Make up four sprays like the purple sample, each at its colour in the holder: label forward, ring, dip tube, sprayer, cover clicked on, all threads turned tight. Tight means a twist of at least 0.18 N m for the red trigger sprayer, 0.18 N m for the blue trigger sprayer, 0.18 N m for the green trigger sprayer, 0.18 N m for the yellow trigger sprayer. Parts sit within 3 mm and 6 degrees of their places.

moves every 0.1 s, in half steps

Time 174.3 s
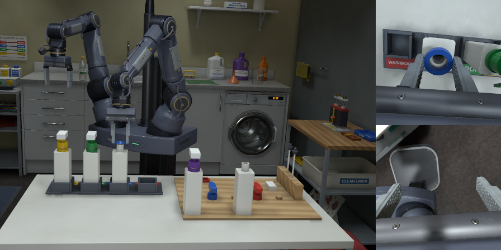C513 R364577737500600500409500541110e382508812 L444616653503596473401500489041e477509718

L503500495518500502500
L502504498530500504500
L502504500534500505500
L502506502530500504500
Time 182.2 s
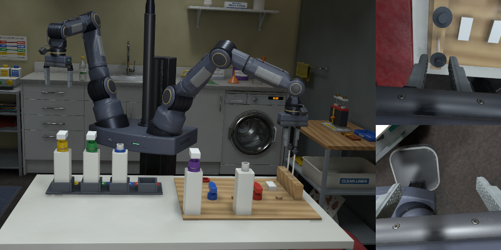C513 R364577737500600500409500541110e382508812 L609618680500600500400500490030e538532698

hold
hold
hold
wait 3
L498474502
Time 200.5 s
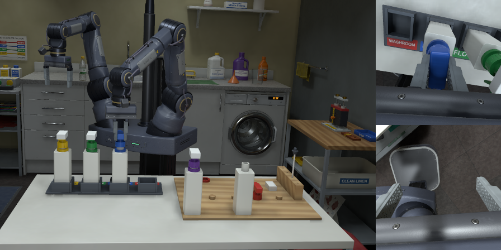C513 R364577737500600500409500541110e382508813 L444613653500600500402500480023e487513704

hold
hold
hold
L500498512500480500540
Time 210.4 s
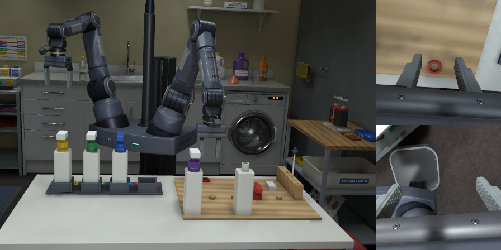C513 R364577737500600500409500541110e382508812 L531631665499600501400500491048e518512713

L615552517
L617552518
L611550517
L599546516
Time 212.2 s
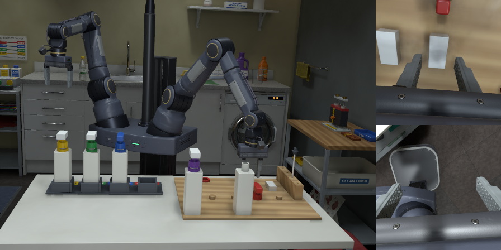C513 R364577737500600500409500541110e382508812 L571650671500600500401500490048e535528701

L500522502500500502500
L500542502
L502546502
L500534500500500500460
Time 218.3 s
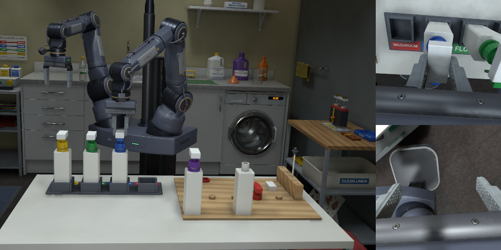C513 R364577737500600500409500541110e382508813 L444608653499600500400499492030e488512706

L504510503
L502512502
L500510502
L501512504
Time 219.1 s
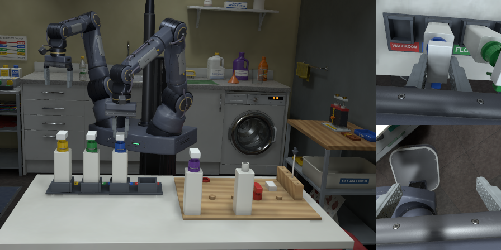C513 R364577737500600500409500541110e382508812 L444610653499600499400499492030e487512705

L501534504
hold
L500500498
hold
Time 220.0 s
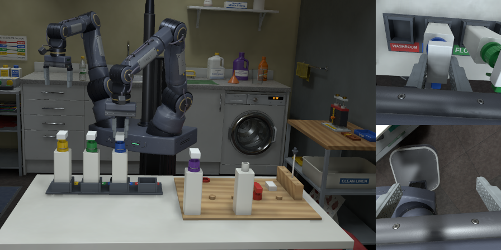C513 R364577737500600500409500541110e382508812 L444610652499600500400499492030e487512705

R502500502 L502500502498500500516
hold
hold
hold
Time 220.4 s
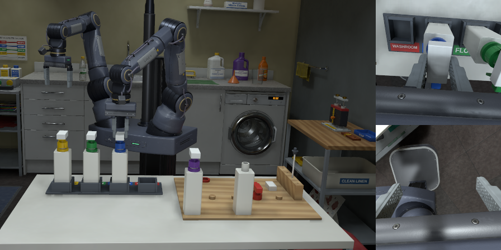C513 R364577737500600500409500541110e382508812 L444610653500600499400500492038e487512705

hold
hold
hold
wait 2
L502478500500500502524
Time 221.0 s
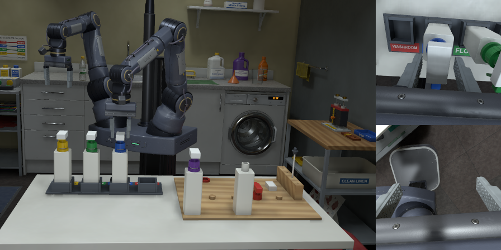C513 R364577737500600500409500541110e382508813 L444610652500600499400500492046e487512706

L506458499
L524456495500500500500
L547466489
L580480480498500500500
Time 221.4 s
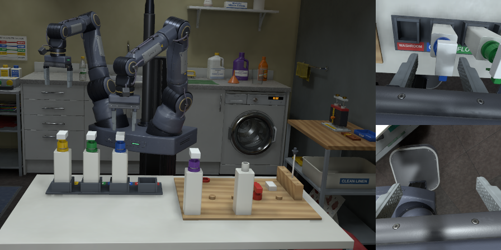C513 R364577737500600500409500541110e382508813 L449602651499600499400499492066e492510709

L604492472494500499500
L619500465490500498500
L624506464488500500500
L622512464486498499500
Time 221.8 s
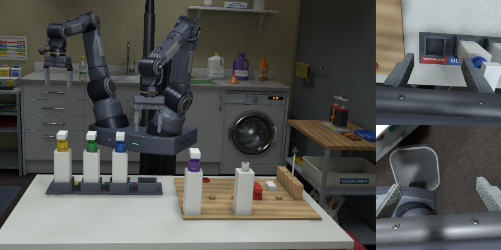C513 R364577737500600500409500541110e382508813 L473602644499600493400499492070e503509712

L622514464482498496500
L622514464480500496500
L623516466482500498500
L621516466482498498500
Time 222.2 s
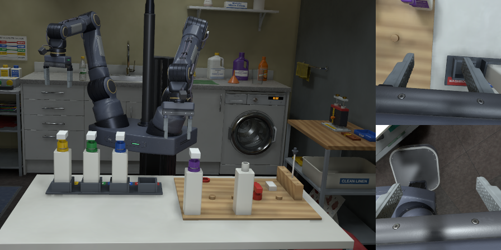C513 R364577737500600500409500541110e382508812 L497605636501598481400499491070e510509715

L620516463482498498500
L622514464484498497500
L624516464486500497500
L619516467490500498500
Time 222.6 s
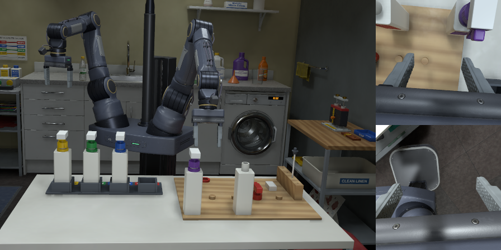C513 R364577737500600500409500541110e382508812 L524609628503595470400499490070e516512711

L615516468492500498500
L601514474
L586512479
L560508486
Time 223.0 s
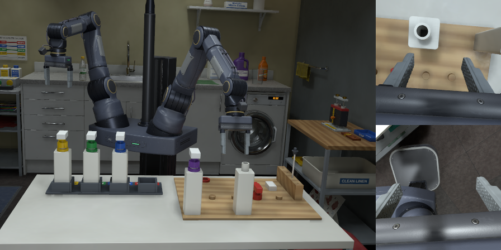C513 R364577737500600500409500541110e382508812 L549613621503594466400499490070e522518704

L540506492
L519502498
hold
hold
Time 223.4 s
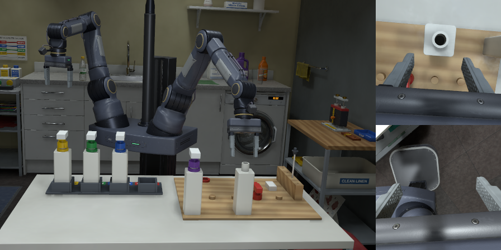C513 R364577737500600500409500541110e382508812 L555614619503594466400500490070e524521701

hold
L500498502
hold
L498496502
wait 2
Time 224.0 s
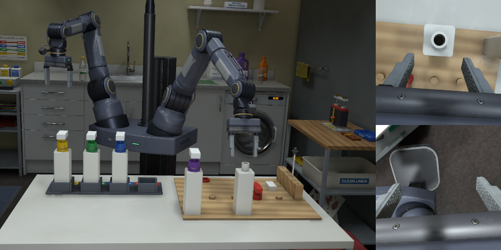C513 R364577737500600500409500541110e382508812 L555614619503594465400500490070e524521702

hold
L501520496
L500542488
L502556482
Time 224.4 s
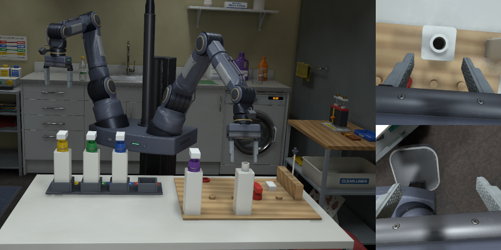C513 R364577737500600500409500541110e382508812 L555620617503594465400500490070e524523699

L502558480
L502556482
L501550484
L502536490
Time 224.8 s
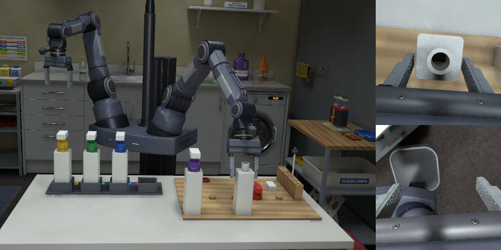C513 R364577737500600500409500541110e382508812 L555631613503594466400500490070e526530691

L502526492500500500482
L501516496
L498510498
L500502500
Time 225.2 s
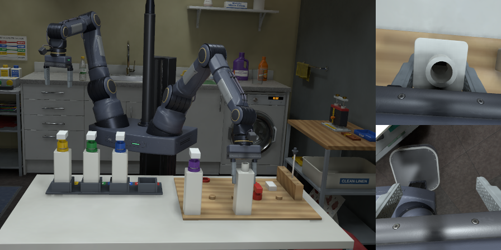C513 R364577737500600500409500541110e382508813 L555636611503594466400500490056e527533689

hold
hold
L500500502500500500495
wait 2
L492486509
L481472514
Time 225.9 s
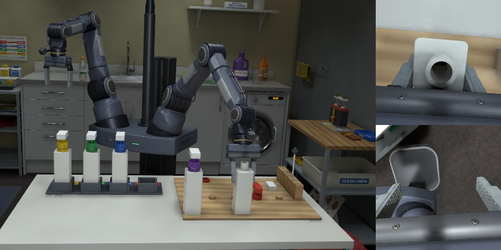C513 R364577737500600500409500541110e382508812 L554634612503594466400500490056e526533689

L456468528
L430474541
L408478553
L391480562
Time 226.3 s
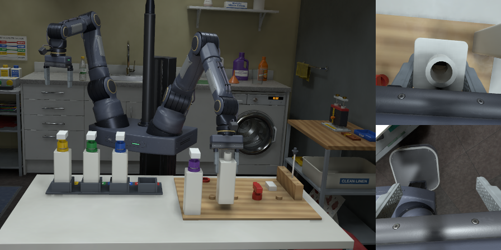C513 R364577737500600500409500541110e382508813 L538629621503594465400500490056e520523696

L385480564
L382480566
L380480565
L383480562
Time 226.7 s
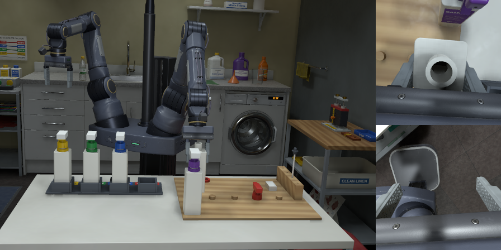C513 R364577737500600500409500541110e382508812 L513625635503594465400500490056e509513706

L382480560
L380482559
L380486559500500502500
L384490556e429484537
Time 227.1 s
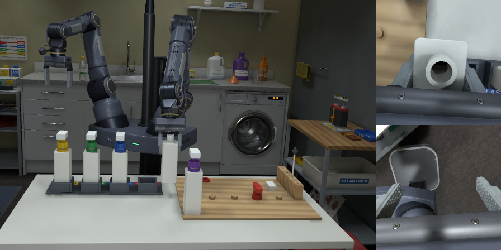C513 R364577737500600500409500541110e382508812 L487622647503594465401500490056e496507716

L398498551e428490530
L416504542
L445506530
L463506521
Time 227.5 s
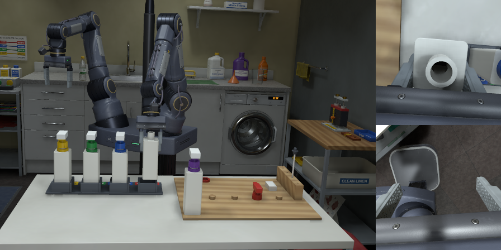C513 R364577737500600500409500541110e382508812 L471623655503594465401500490056e483506721

L482502511
hold
hold
hold
hold
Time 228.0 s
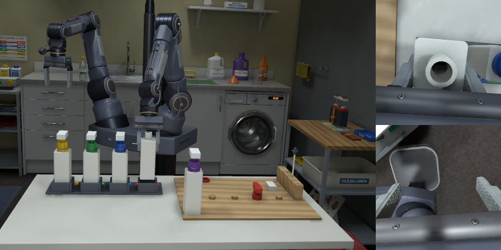C513 R364577737500600500409500541110e382508812 L470623656503594465400499490056e481506722

hold
L504500501
hold
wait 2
L502506502
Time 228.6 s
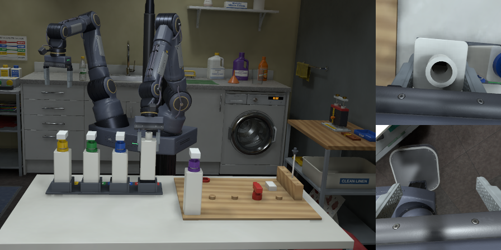C513 R364577737500600500409500541110e382508812 L470624656503594465400499490056e482506722

L502514502
L502520502
L502522502
L502528502
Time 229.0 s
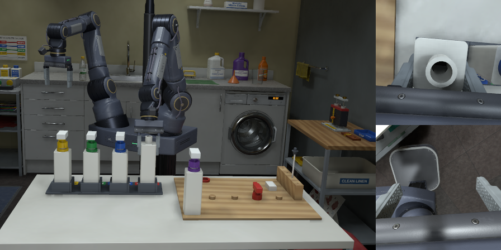C513 R364577737500600500409500541110e382508812 L470628656503594465400499490056e478508719

L502532500
L502528500
L502522502
L502514502
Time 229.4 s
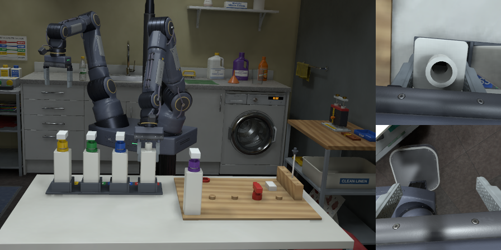C513 R364577737500600500409500541110e382508812 L470634656503594466400499490056e474510713

L502508502
hold
hold
hold
L500500500498500500515
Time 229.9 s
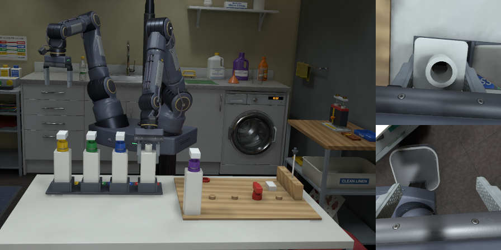C513 R364577737500600500409500541110e382508812 L470635656503594466400499490056e474511713

hold
L502500502500500500500
hold
L502498500
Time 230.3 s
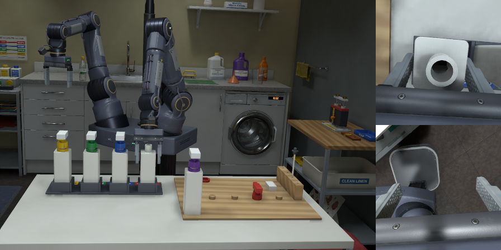C513 R364577737500600500409500541110e382508812 L470636656503594465400500490071e473511713

hold
hold
hold
L500478510
L500454518500500500486
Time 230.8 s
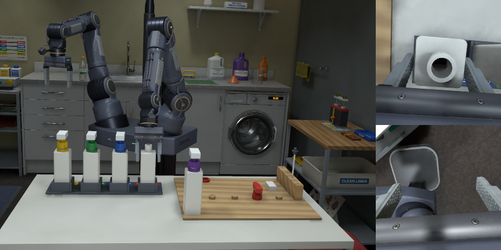C513 R364577737500600500409500541110e382508812 L470634656503594465400500490071e474510714

L499438526
L504436529
L517446536
L535466540504500499500
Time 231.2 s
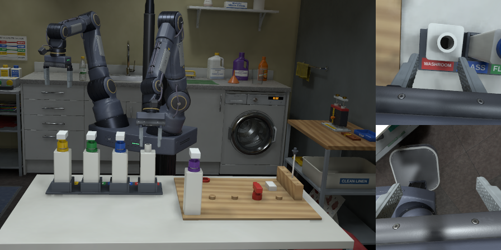C513 R364577737500600500409500541110e382508812 L471621662503594465400499490057e484504728

L559494549510500500500
L581520551514500501500
L594540550520500502500
L599552547524498503500
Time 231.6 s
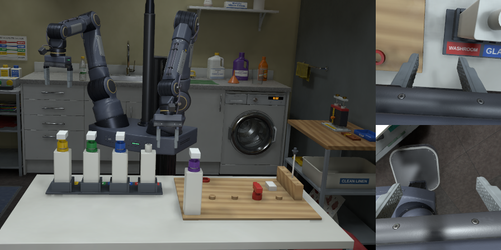C513 R364577737500600500409500541110e382508812 L490626674502597478400499490057e500503730

L592556539524498501500e522514451
L587556534524500501500e496516438
L586556530522500502500e494522427
L594562531518500502500e505532417
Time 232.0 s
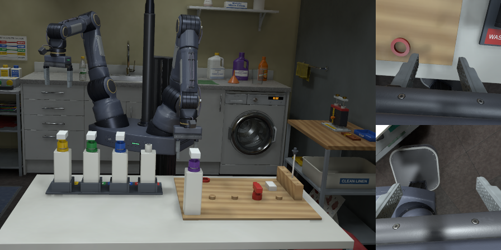C513 R364577737500600500409500541110e382508812 L509638681500600495401499489057e503507717

L592562529512500500500e524538421
L580552527508500500500
L561538521
L546528515
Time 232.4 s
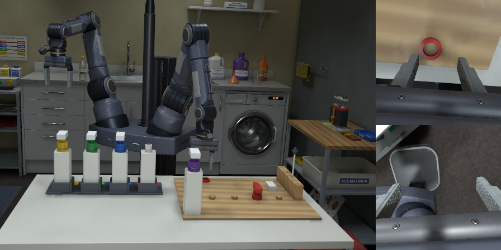C513 R364577737500600500409500541110e382508812 L524649686499600500401499489057e510514704

L527516510
L511506504
hold
hold
hold
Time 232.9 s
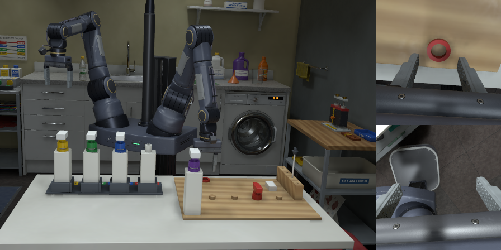C513 R364577737500600500409500541110e382508812 L527651687500600500401500490057e514516702

L498520500
L498538500
L500542500500502500500
L500534500
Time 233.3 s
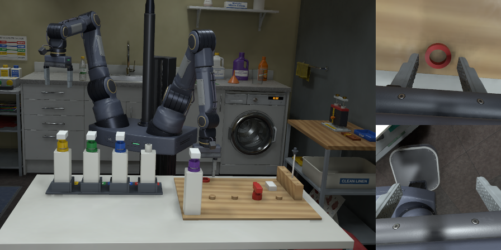C513 R364577737500600500409500541110e382508812 L527657686500600500400500490057e517521697

L500524502
L500514502
hold
hold
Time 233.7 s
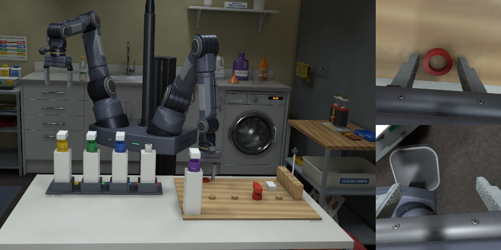C513 R364577737500600500409500541110e382508812 L526661686500600500400500490057e520525694

hold
L500498502500500500476
hold
hold
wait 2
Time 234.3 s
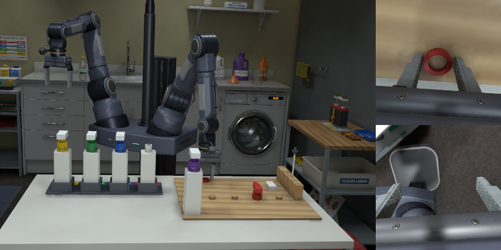C513 R364577737500600500409500541110e382508812 L526661686500600500400500490042e519524694

hold
hold
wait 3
L494480499
L483458494
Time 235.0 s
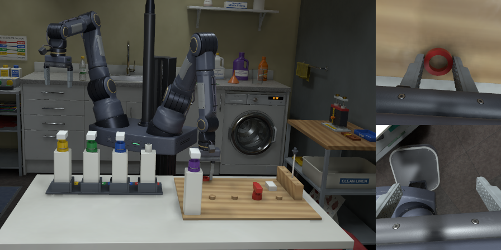C513 R364577737500600500409500541110e382508812 L526659686500600500400500490041e518523695

L462442486496500499500
L443436478494500499500
L429428469490500498500e434448564
L421424466488500500500e453450580
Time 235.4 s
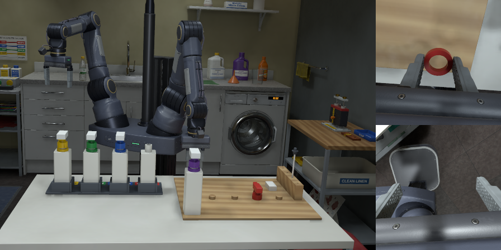C513 R364577737500600500409500541110e382508812 L513643680501600494400500490041e504512706

L420422463484500499500e476458589
L420422463482500498500e496466589
L416420462480502500500e516476581
L412416460480502500500e533484568
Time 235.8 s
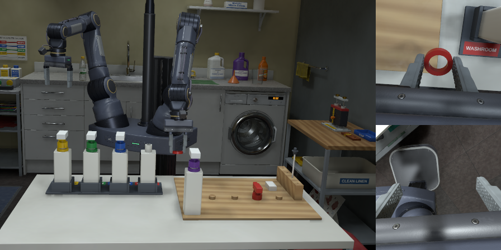C513 R364577737500600500409500541110e382508812 L495626672502598481400500491041e503505724

L411418455482500498500e523492546
L412424453486500499500
L417446455492500500500
L429472457
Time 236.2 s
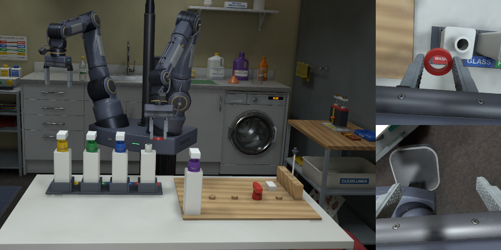C513 R364577737500600500409500541110e382508812 L479613663503596473400500491041e502503730

L446492464
L462502474
L482504486
L495502497
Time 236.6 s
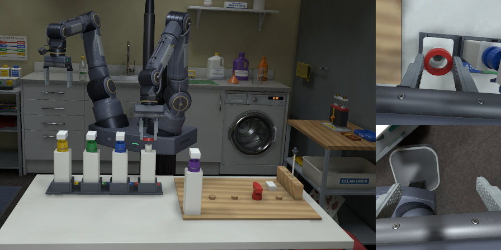C513 R364577737500600500409500541110e382508812 L470613657503596473400500491041e492504726

hold
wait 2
L502502500
L504506501
L504508501
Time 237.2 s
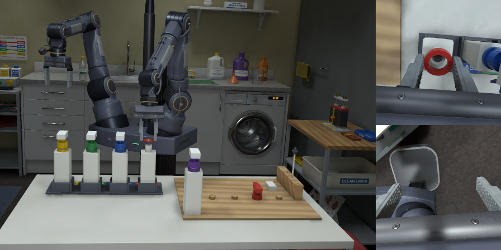C513 R364577737500600500409500541110e382508812 L470614656502596473400500491041e492504725

L504510501
L502510502
L502508500
L501504496504500501500
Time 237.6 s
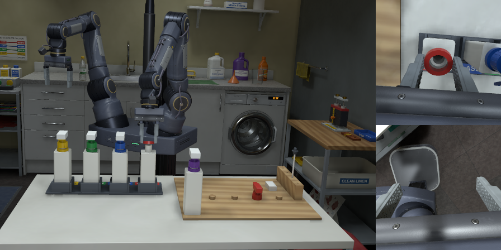C513 R364577737500600500409500541110e382508812 L470616656503596473400500491041e490504724

L502500492510500502500
L503502495522500502500
L502504498532500502500
L502506502532500502500
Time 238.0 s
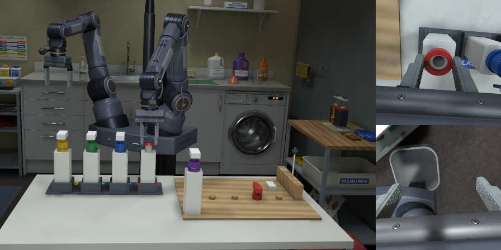C513 R364577737500600500409500541110e382508812 L470617655501599488400500491041e490507717

L499506504526500503500
L499508504514500503500
L502508502
L504510503500500500500
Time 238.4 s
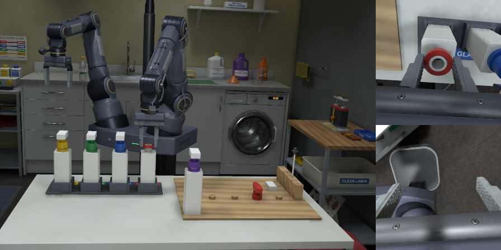C513 R364577737500600500409500541110e382508813 L470618655500600500400500491041e488509712

L502510502
L500510502
L502510502
L502510502
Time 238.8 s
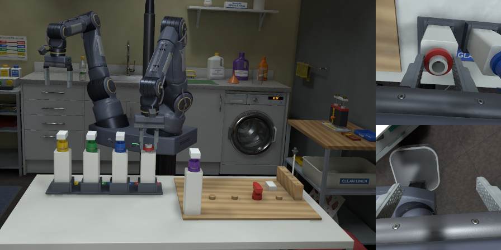C513 R364577737500600500409500541110e382508813 L470621655500600500400500491041e487509711

L502510500
L502508500
hold
L500498502
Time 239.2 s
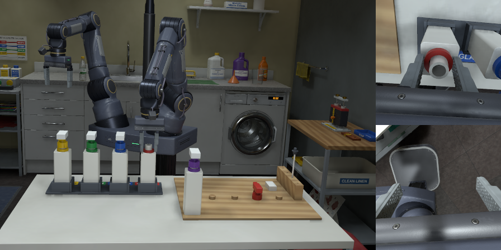C513 R364577737500600500409500541110e382508813 L470623655500600500400500491041e487510710

hold
L502498502500500500514
hold
hold
hold
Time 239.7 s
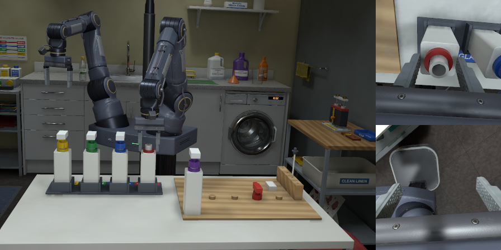C513 R364577737500600500409500541110e382508813 L470623655500600500400500491052e487510710

hold
hold
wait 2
L500476500
L502454500500500500475
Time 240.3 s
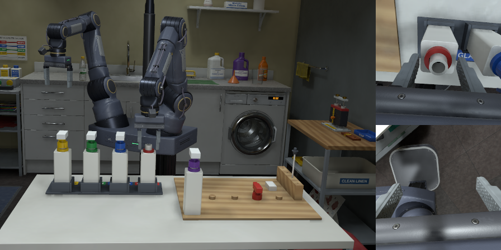C513 R364577737500600500409500541110e382508813 L470619655500600500400500491055e488509711

L514450503
L530456504
L558464504
L584476507
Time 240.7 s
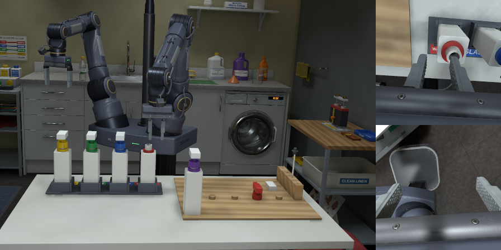C513 R364577737500600500409500541110e382508812 L479611656500600500400500491030e495507716

L611484508
L627488510
L629490510
L629494510
